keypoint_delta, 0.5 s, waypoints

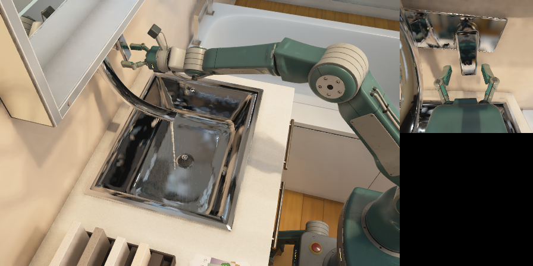R -189 630 795, -95 11 28, 26 -13 96, 55. Camera 992, 1 77 64, 100 -1 0

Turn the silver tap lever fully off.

R500500500515492552486507447
